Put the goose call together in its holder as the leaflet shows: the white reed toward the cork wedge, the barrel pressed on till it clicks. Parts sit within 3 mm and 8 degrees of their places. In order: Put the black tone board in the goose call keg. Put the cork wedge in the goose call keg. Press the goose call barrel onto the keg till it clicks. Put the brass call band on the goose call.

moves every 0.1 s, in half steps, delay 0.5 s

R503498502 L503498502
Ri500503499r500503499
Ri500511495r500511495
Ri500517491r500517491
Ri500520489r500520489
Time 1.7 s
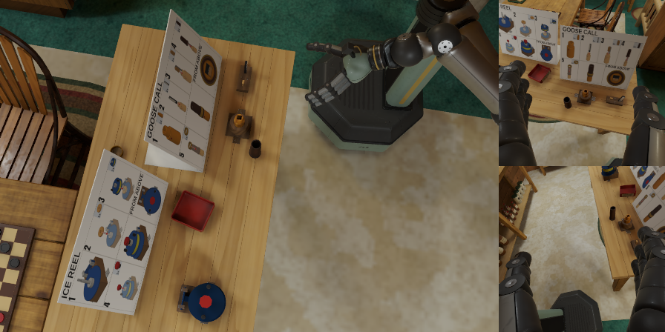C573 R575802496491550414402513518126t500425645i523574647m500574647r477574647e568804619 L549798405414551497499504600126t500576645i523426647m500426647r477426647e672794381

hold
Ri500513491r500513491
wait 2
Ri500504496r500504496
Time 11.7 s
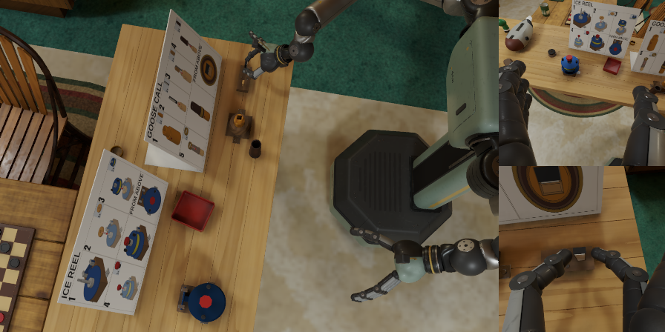C573 R511893457433573514517497598022t500479645i523603629m500518647r477603629e606837510 L572798286414551498499504600126t500576645i523426647m500426647r477426647e695794263

Rt500508497i500498502m500487494r500498502
Rt500513494i500494505m500479489r500494505
Rt500514493i500492506m500478489r500492506
R502496501t500516493i500493506m500477489r500493506
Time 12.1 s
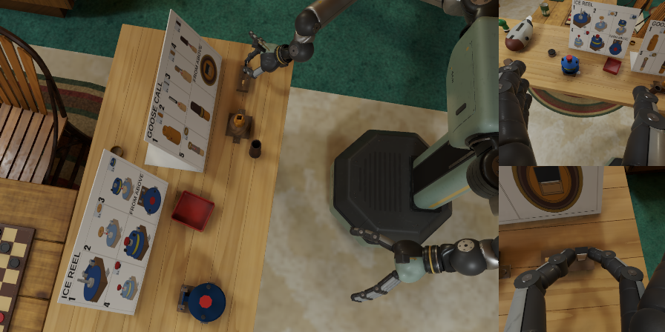C573 R511893457433573514517497598012t500484645i523603629m500514647r477603629e606837510 L572798286414551498499504600126t500576645i523426647m500426647r477426647e695794263

R503482500t500515493i500494505r500494505
R503462500i500493505r500493505
R500442497500498503500
R496436489501498506500e487490490
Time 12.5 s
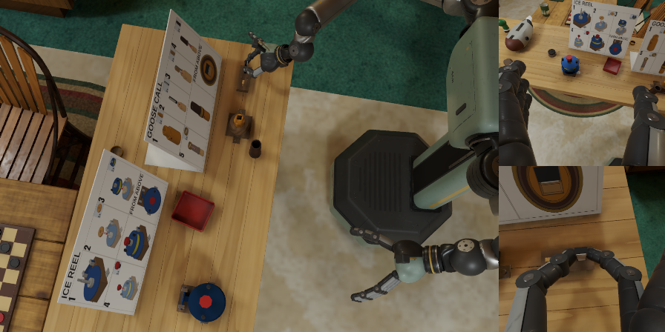C573 R511893457433573514517497598008t500486645i523598633m500512646r477598633e606837510 L572798286414551498499504600126t500576645i523426647m500426647r477426647e695794263

R485448471499496512500t500514494i500496502r500496502e489496489
R475468448497494520500i500496502r500496503
R468484423498494526500i500495503r500495503
R472494405498496526500i500495503e471488462
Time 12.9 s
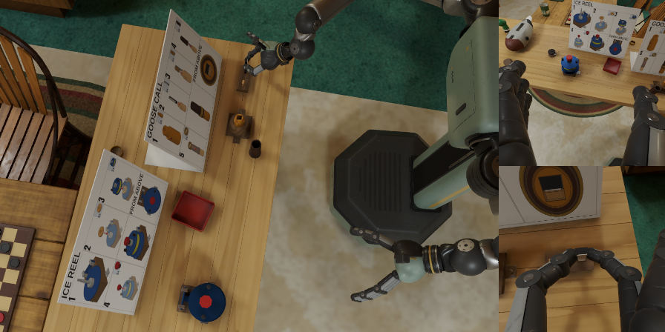C573 R511888457433573514517497598008t500486644i523591639m500512646r477591639e605836510 L572798286414551498499504600126t500576645i523426647m500426647r477426647e695794263

R489494396499504514500r500501499e458500430
R509488396500512500500i500498501r500501499
R518478408501510486500r500499500
R518470428503504477500
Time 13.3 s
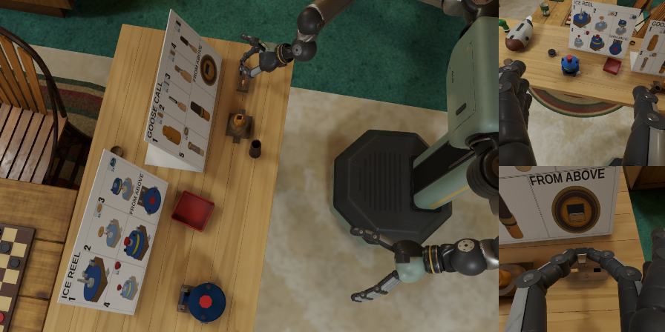C573 R506878448425565510514500599008t500486644i523586642m500512647r477587641e603835508 L572798286414551498499504600126t500576645i523426647m500426647r477426647e695794263

R512474439502500474500i500499500r500497502e495550362
R508484443501498478500r500496502e503538378
R505498451501498486500e502518421
R500502464i500498501r500499500
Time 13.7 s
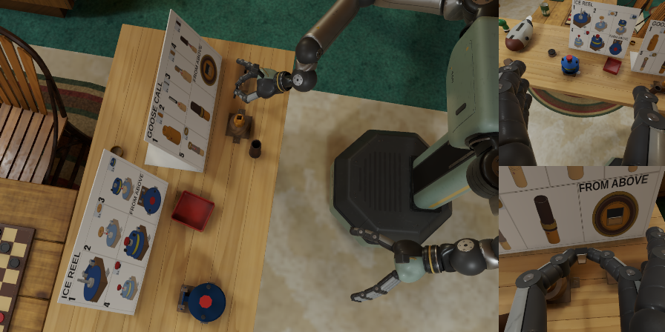C573 R504876426421560513518501598008t500486644i523582644m500512647r477585642e595837493 L572798286414551497499504600126t500576645i523426647m500426647r477426647e695794263

R501502483i500497501r500499500
hold
Rr500498501
hold
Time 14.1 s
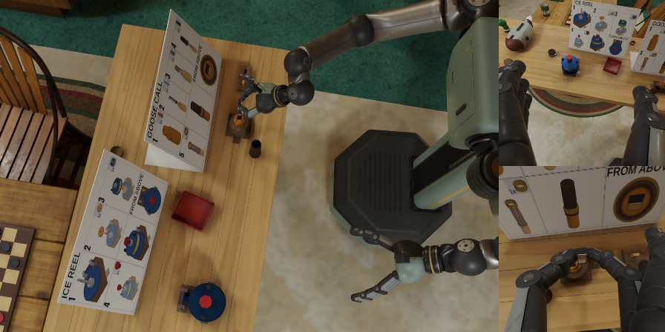C573 R506872411433573514517497598008t500486644i523580644m500512647r477580645e594848462 L572798286414551498499504600126t500576645i523426647m500426647r477426647e695794263

hold
R502494501
R503490502
R502490504495500504500
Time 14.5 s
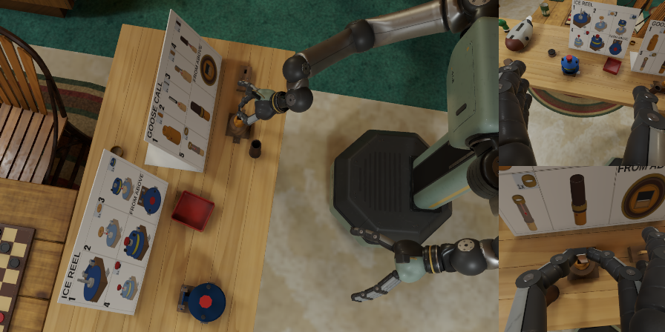C573 R506872409433573514517496598008t500486644i523578645m500512646r477579645e593847461 L572798286414551498499504600126t500576645i523426647m500426647r477426647e695794263

R502492501491498508500
R500494503491498511500
R503494502493498510500
hold
hold
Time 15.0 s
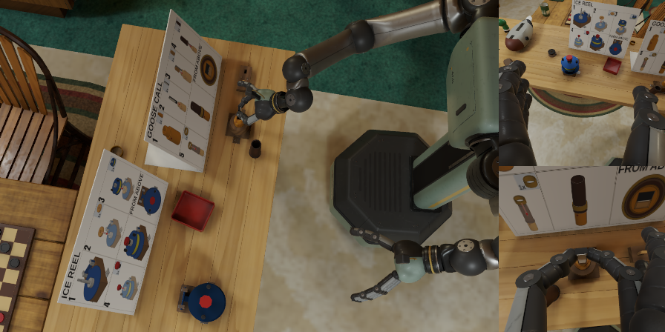C573 R506872409433573514517497598008t500486644i523577645m500512647r477578645e594847460 L572798286414551498499504600126t500576645i523426647m500426647r477426647e695794263

R502498501
hold
hold
R503502502504502501500
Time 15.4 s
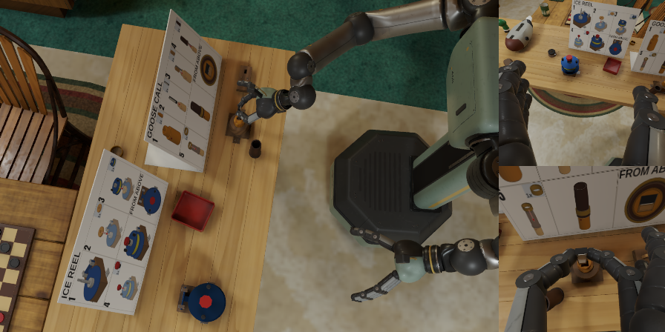C573 R506871409428569510516503599008t500486644i523577645m500512647r477578645e593847467 L572798286414551498499504600126t500576645i523426647m500426647r477426647e695794263

R502504501509504502500
R503504500509502502500
R503504500
R503506502
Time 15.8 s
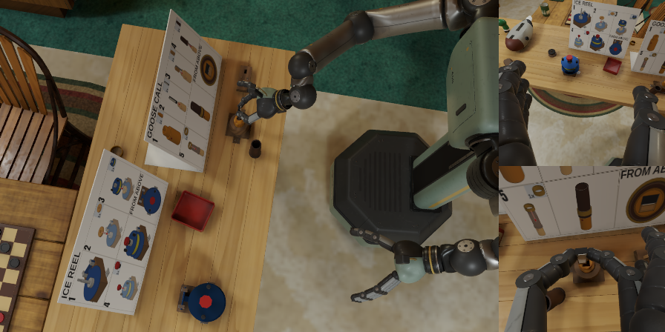C573 R506871408428569509516504599008t500486644i523577645m500512647r477578645e593846468 L572798286414551498499504600126t500576645i523426647m500426647r477426647e695794263

R503506502
R502508501
R502510501
hold
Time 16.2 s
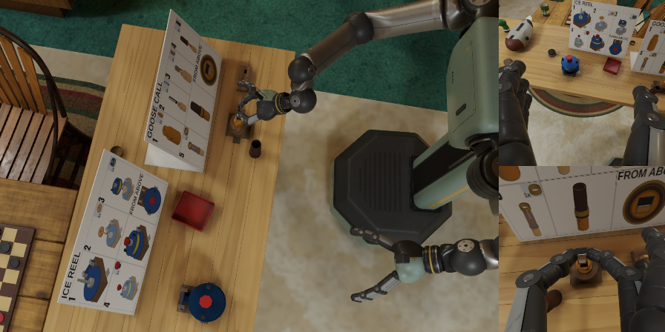C573 R506872408428568513517499598008t500486644i523577645m500512647r477578645e593846467 L572798286414551498499504600126t500576645i523426647m500426647r477426647e695794263

R500510503
hold
hold
R503500502
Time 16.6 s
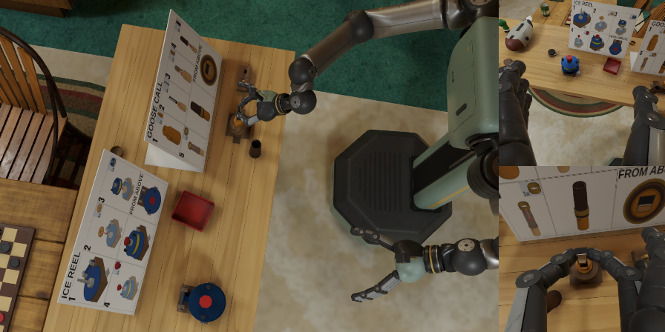C573 R506873408427567514518499598008t500486644i523577645m500512646r477578645e593845468 L572798286414551498499504600126t500576645i523426647m500426647r477426647e695794263

R503492502
R503492502
hold
hold
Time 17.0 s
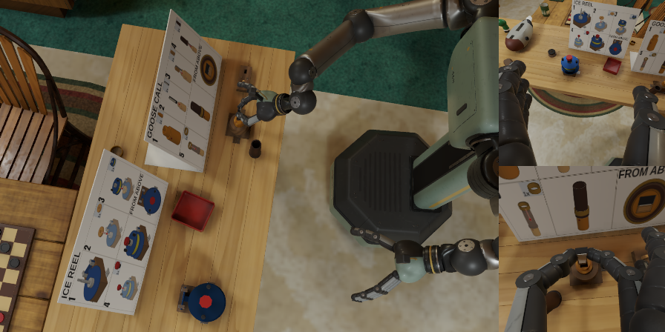C573 R505873408427567513517499598008t500486644i523577645m500512646r477578645e593845468 L572798286414551498499504600126t500576645i523426647m500426647r477426647e695794263

hold
hold
R502498501
R502498501501502498500
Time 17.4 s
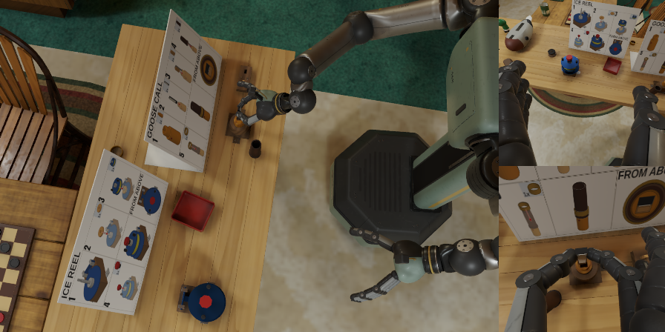C573 R505872408428568513517499598008t500486644i523577645m500512647r477578645e593845467 L572798286414551498499504600126t500576645i523426647m500426647r477426647e695794263

R503500500506504499500
R504502501506504499500
R503504502
R503506502
R500508503
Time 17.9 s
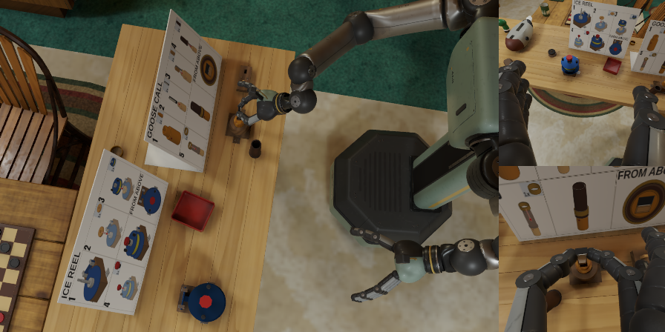C573 R506872408428568513517499598008t500486644i523577645m500512647r477578645e593846467 L572798286414551498499504600126t500576645i523426647m500426647r477426647e695794263

R500506503
hold
hold
R500502503
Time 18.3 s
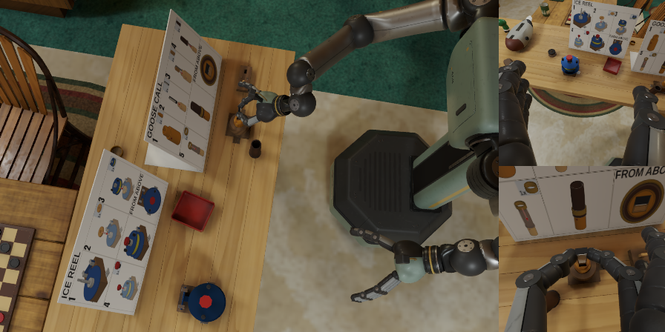C573 R506873408429568517520496598008t500486644i523577645m500512647r477578645e593846464 L572798286414551498499504600126t500576645i523426647m500426647r477426647e695794263

R498504503
R498506503
R500506503
R503508502
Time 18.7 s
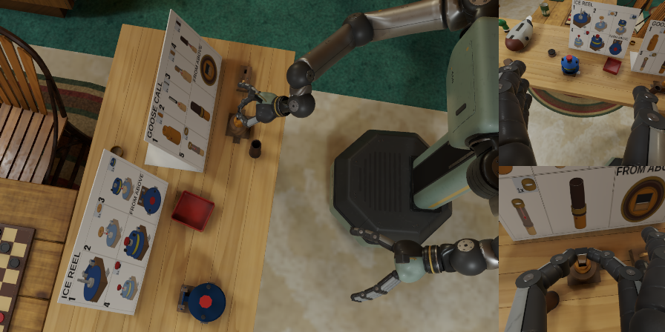C573 R505874408429568517520496598008t500486644i523577645m500512647r477578645e592845465 L572798286414551498499504600126t500576645i523426647m500426647r477426647e695794263

R504508501
R503510500
R503514502
R503514502
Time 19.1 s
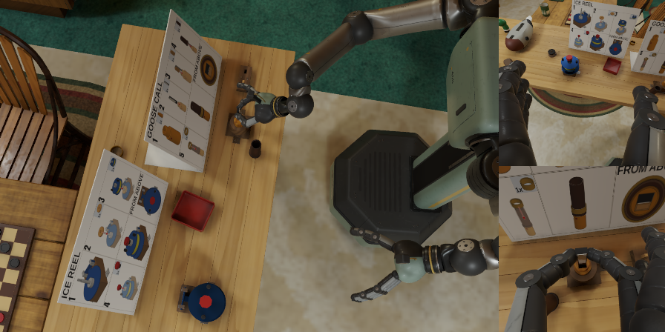C573 R505876409429568517520496598008t500486644i523577645m500512647r477578645e592844466 L572798286414551498499504600126t500576645i523426647m500426647r477426647e695794263

R503512502
hold
hold
hold
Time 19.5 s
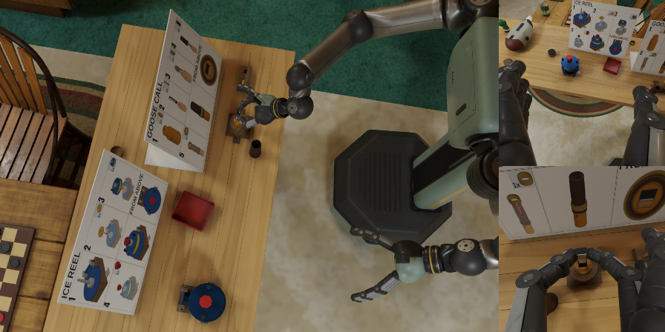C573 R505878408429568517520496598008t500486644i523577645m500512647r477578645e592844467 L572798286414551498499504600126t500576645i523426647m500426647r477426647e695794263

hold
Rt500507497m500488495
R502500501t500499500m500499500
Rm500501500
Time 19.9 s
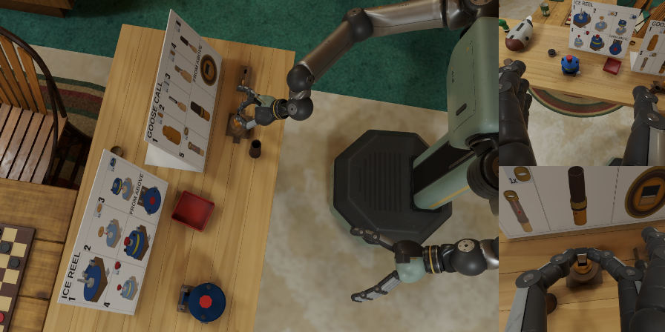C573 R505880408429568517520496598008t500486644i523577645m500512647r477578645e592843468 L572798286414551498499504600126t500576645i523426647m500426647r477426647e695794263

hold
Rt500499500m500500499
Rm500500499
Rt500495500i500502499m500505500r500502499
Rt500490500i500512494m500510500r500513493
Rt500488500i500514492m500511500r500514492
R509496502t500492500i500514492m500507500r500514492
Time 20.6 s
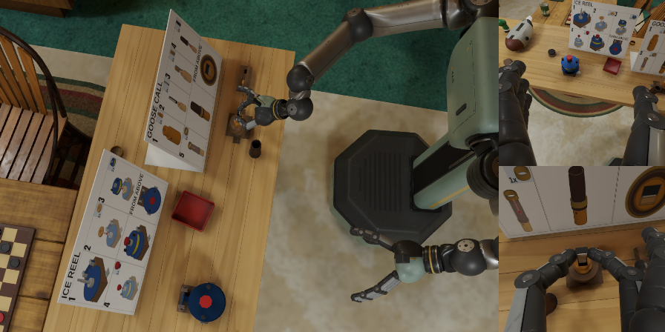C573 R505880408429568517519496598012t500485645i523577645m500514647r477578645e592843468 L572798286414551498499504600126t500576645i523426647m500426647r477426647e695794263

R522492497t500496500i500513491r500513491
R538490494i500510493r500511491
R548492497502500501500i500509493r500507494
R547496511
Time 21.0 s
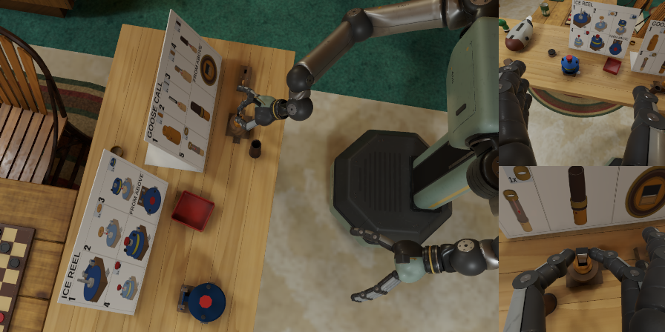C573 R505880408429568517520496598019t500481645i523580644m500518647r477580644e592843468 L572798286414551498499504600126t500576645i523426647m500426647r477426647e695794263

R536506532i500504497r500504496
R519520557499500502500e519518557
R503530578r500503498e507490593
R498536592500498503500e502466612
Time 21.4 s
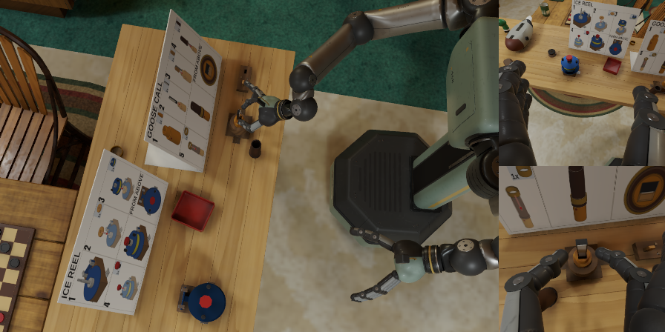C573 R509879408429568517519496598033t500474645i523596634m500525647r477598633e594847466 L572798286414551498499504600126t500576645i523426647m500426647r477426647e695794263

R494538596499498504500r500504496e504448619
R495538592498498503500
R497532583
R497526566499498502500
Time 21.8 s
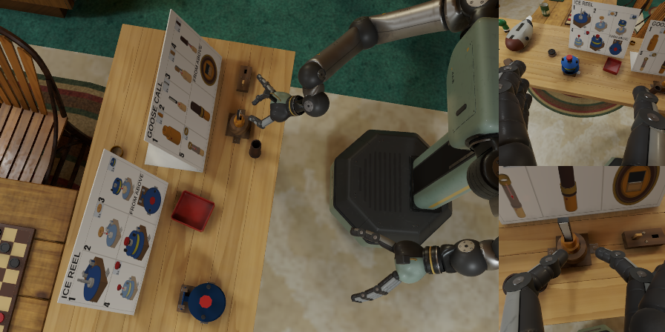C573 R516881414428567517519496598033t500473645i523603629m500525647r477598633e600855471 L572798286414551498499504600126t500576645i523426647m500426647r477426647e695794263

R498518546
R501510528
R501502511
hold
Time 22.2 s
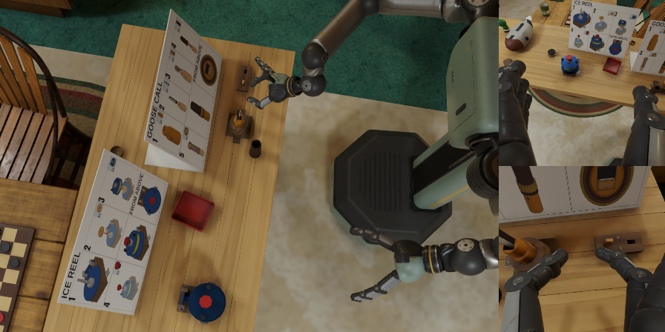C573 R515890433426566516518497598033t500473645i523603629m500525647r477601630e602846495 L572798286414551498499504600126t500576645i523426647m500426647r477426647e695794263

R502498501
hold
R499502502
R493510502
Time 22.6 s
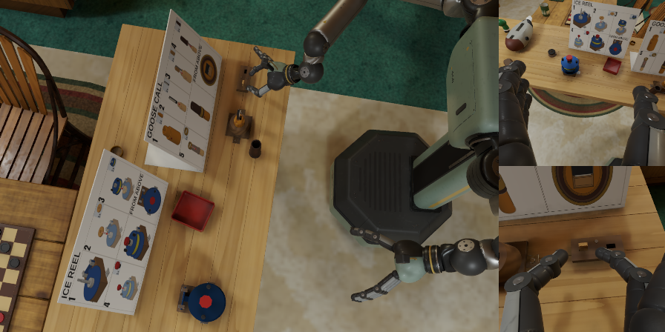C573 R515895444426565515518497598033t500473645i523603629m500525647r477602629e604840506 L572798286414551498499504600126t500576645i523426647m500426647r477426647e695794263

R486516505
R482522507
R484522505
R488516506
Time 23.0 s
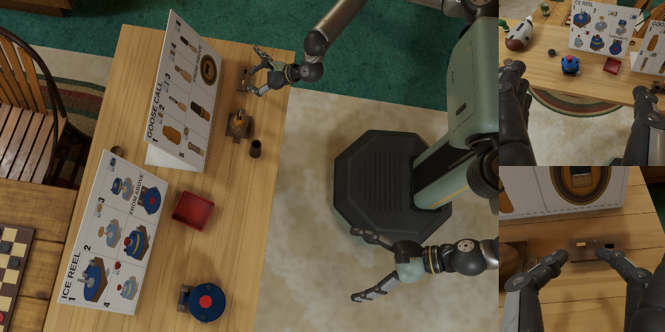C573 R514895444426565515518497598033t500473645i523603629m500525647r477602629e604840506 L572798286414551498499504600126t500576645i523426647m500426647r477426647e695794263

R492508504
hold
R502500501
hold
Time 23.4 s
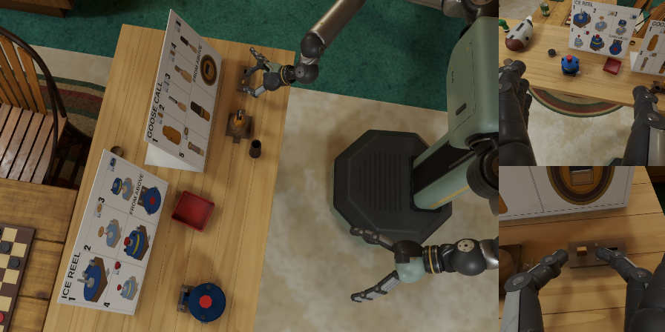C573 R511899445426566515518497598033t500473645i523603629m500525647r477602629e603839505 L572798286414551498499504600126t500576645i523426647m500426647r477426647e695794263

hold
Rt500503500m500497500
Rt500505500m500495500
Rm500495500
Rt500505500m500495500
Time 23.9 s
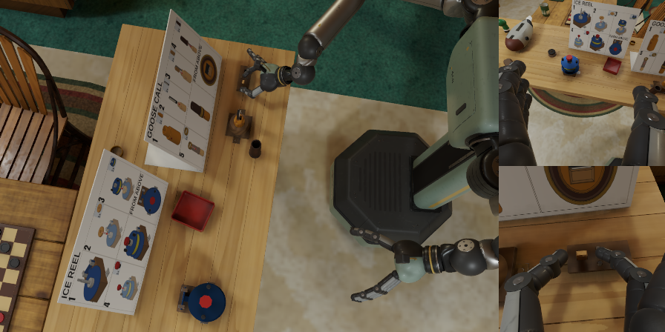C573 R509901445426565515518497598033t500473645i523603629m500525647r477602629e602838504 L572798286414551498499504600126t500576645i523426647m500426647r477426647e695794263

Rt500505500m500495500
Rt500505500m500495500
Rt500505500m500495500
Rt500505500m500495500
Rt500505500m500495500
Rt500505500m500495500
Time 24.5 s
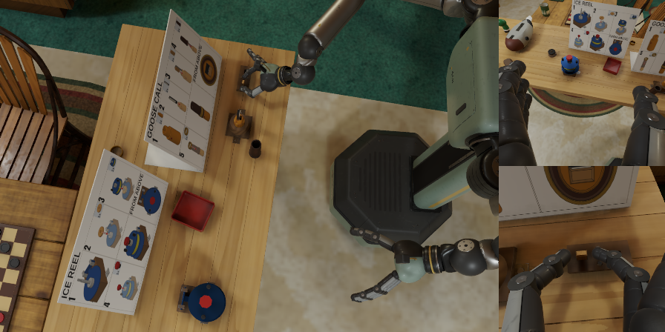C573 R509901445426565515518497598024t500478645i523603629m500520647r477602629e602838504 L572798286414551498499504600126t500576645i523426647m500426647r477426647e695794263

Rt500502499m500495498
Rt500507497i500497502m500487494r500497503
Rt500512494i500494505m500479489r500495505
Rt500514493i500493505m500478489r500494505
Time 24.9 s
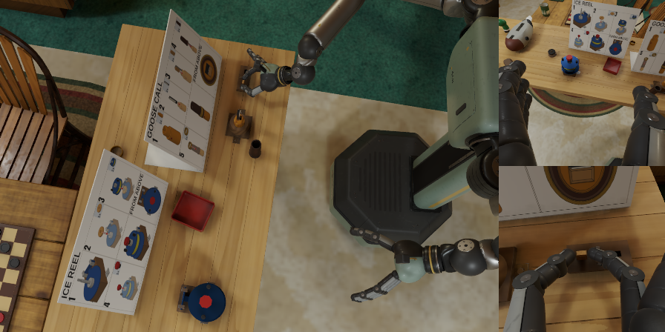C573 R509901445426565515518497598014t500483645i523603629m500514647r477602629e602838504 L572798286414551498499504600126t500576645i523426647m500426647r477426647e695794263

Rt500515494i500494505r500494505
Rt500514494i500494505r500494505
R502492501i500493505r500493505
R502478501
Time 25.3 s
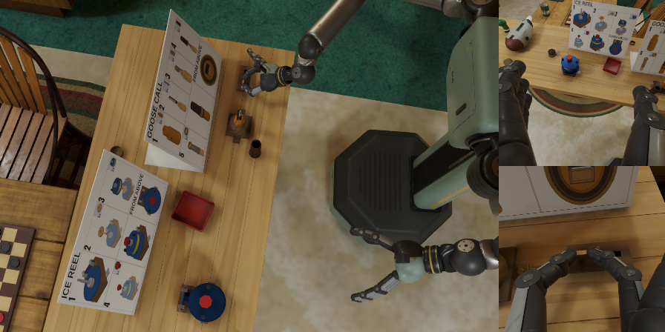C573 R509901445426565515518497598010t500485645i523602630m500512647r477602629e602838504 L572798286414551498499504600126t500576645i523426647m500426647r477426647e695794263

R503460500i500494504r500494504
R505446494499498502500i500493504r500494504
R506446482500500503500i500493504r500494504
R510460465501500506500
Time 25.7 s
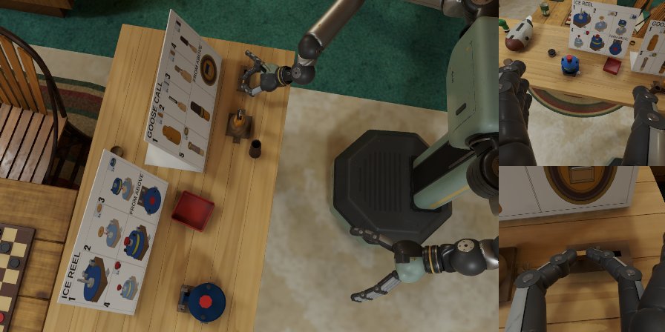C573 R509901445426565515518497598008t500486644i523595635m500512646r477596635e602838504 L572798286414551498499504600126t500576645i523426647m500426647r477426647e695794263

R515474441501500506500i500496502r500498501
R522474426501500506500
R522468416499500502500i500497501
R515462415500502497500
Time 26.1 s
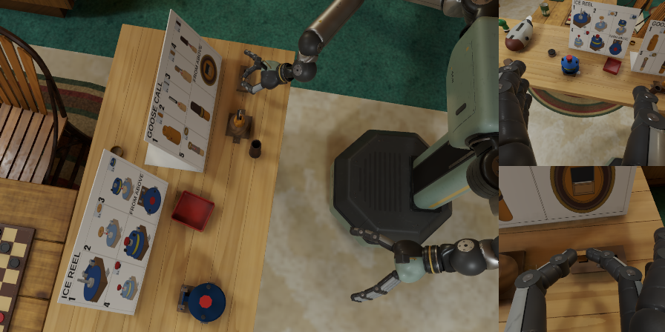C573 R509894444425565514517498599008t500486644i523588640m500512646r477589640e602837505 L572798286414551498499504600126t500576645i523426647m500426647r477426647e695794263

R504462420500502493500i500497501r500499500
R497474425500500493500
R493488437r500498501
R494498458r500497502
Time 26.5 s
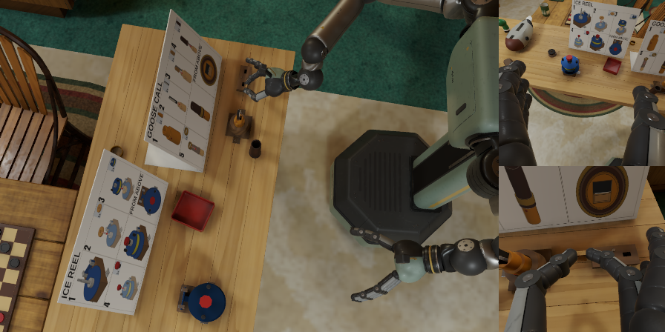C573 R512886432423562514517498599008t500486644i523582644m500512646r477584643e599840497 L572798286414551497499504600126t500576645i523426647m500426647r477426647e695794263

R498500476
R502500491
Rr500500499
hold
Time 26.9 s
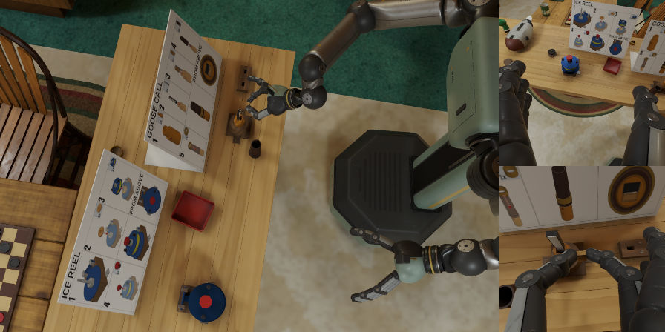C573 R513879414425565514517498599008t500486644i523579645m500512646r477583643e596849476 L572798286414551497499504600126t500576645i523426647m500426647r477426647e695794263

hold
R494500501502502504500r500497501
R484502501506504509500
R482504504504504511500
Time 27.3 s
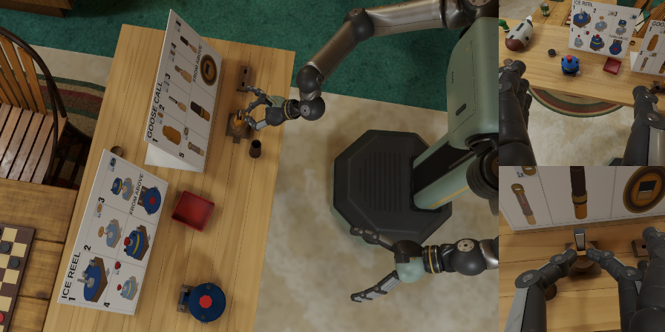C573 R512879408426565515517497598008t500486644i523578645m500512646r477581645e594847470 L572798286414551498499504600126t500576645i523426647m500426647r477426647e695794263

R484506505501502508500
R491504506
R496502505
R500504503
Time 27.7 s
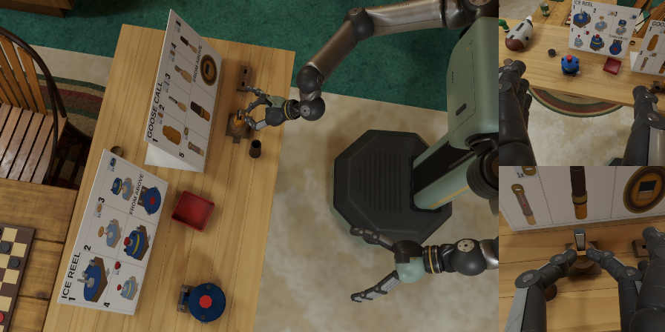C573 R511880408425564515518497598008t500486644i523578645m500512646r477581644e593846471 L572798286414551498499504600126t500576645i523426647m500426647r477426647e695794263

R502504501500500497500
R502506501499500494500
R502508501499500494500
hold
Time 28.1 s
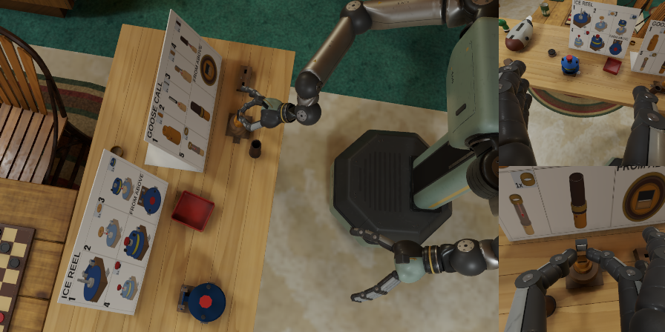C573 R507881408422559518520496598008t500486644i523578645m500512646r477578645e590840472 L572798286414551498499504600126t500576645i523426647m500426647r477426647e695794263

hold
hold
R502502501500500497500
R502508501499500494500e502508494
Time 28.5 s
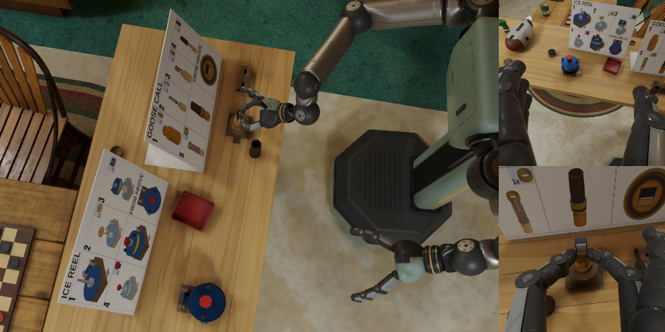C573 R507882408423561518520496598008t500486644i523578645m500512646r477578645e590840472 L572798286414551498499504600126t500576645i523426647m500426647r477426647e695794263

R502510501e503508500
R502508501e498500503
R503504502
R503502502
R502502501
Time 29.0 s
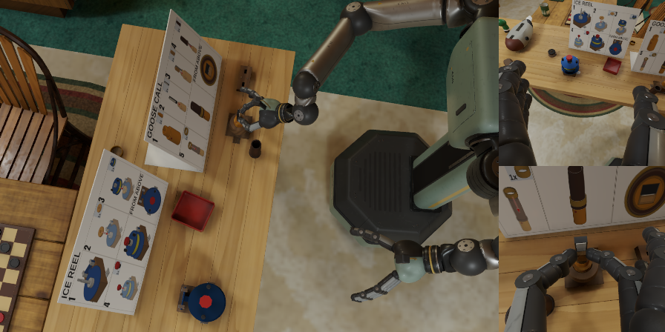C573 R507884408424563518520496598008t500486644i523578645m500512646r477578645e591841471 L572798286414551498499504600126t500576645i523426647m500426647r477426647e695794263

hold
hold
Rt500511496m500484493
R503498502t500504499m500494498
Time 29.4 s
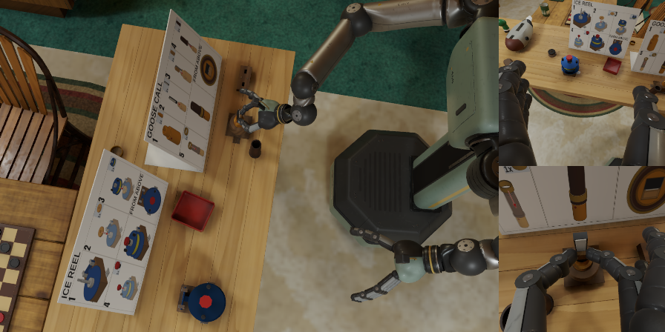C573 R507886408425564518520495598008t500486644i523578645m500512646r477578645e591841471 L572798286414551498499504600126t500576645i523426647m500426647r477426647e695794263

Rt500499500m500501500
hold
Rt500499500
Rt500499500m500500499
Rt500497500m500502500
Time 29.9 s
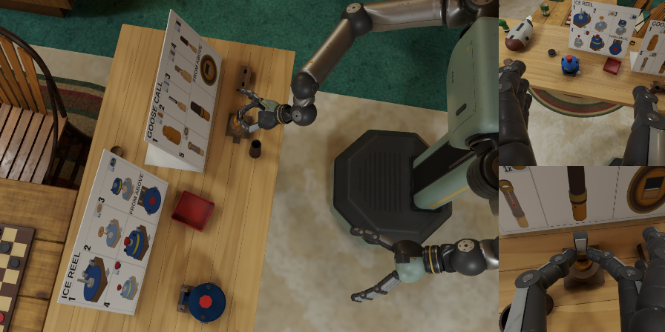C573 R507886408425564518520495598008t500486644i523578645m500512646r477578645e591841471 L572798286414551498499504600126t500576645i523426647m500426647r477426647e695794263

Rt500492500i500508496m500508500r500508496
Rt500488500i500514492m500512500r500514492
Rt500487500i500514492m500513500r500514492 Li500498499r500498499
Rt500487500i500513491m500512500r500513491 Li500491496r500491496
Rt500488500i500511492m500512500r500510493 Li500483491r500483491
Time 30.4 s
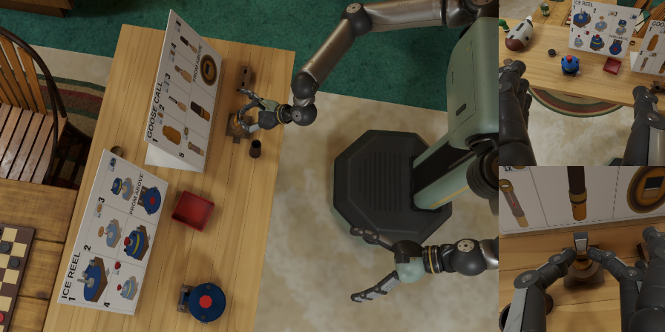C573 R507886408425564518520495598012t500484645i523578645m500514646r477578645e591841471 L572798286414551498499504600126t500576645i523426647m500426647r477426647e695794263

Rt500487500i500509494m500512500r500508494 Li500481489r500481489
Rt500487500m500512500 Li500480487r500480487
Rt500487500i500504497m500512500r500504497 Li500485490r500485490
R502498501t500492500r500503498
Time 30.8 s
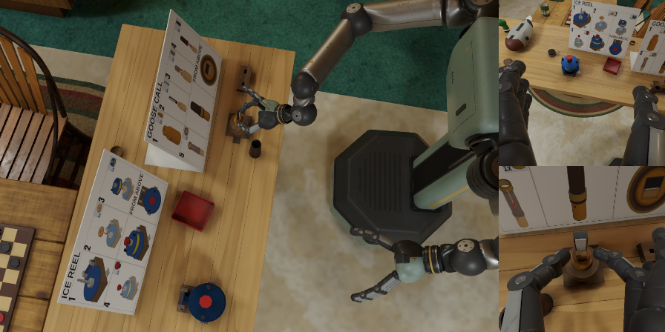C573 R507886408425564518520495598031t500475645i523589639m500524646r477588639e591841471 L572798286414551498499504600126t500576645i523426646m500426647r477426646e695794263

Rt500495500
Rr500502499 Li500499499r500499499
R511496499 L497504508501502498500t500496500m500504500
R526492495 L485512513502504497500t500493500m500507500
